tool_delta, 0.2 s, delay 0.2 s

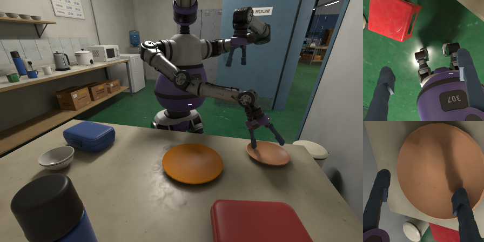R 360 399 587, 40 84 -35, -63 54 56, 100. L 285 117 909, 0 100 0, -85 0 -53, 100. Camera 454, 0 44 90, 100 0 0

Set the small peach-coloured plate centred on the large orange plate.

R500517474481500500468 L500500500
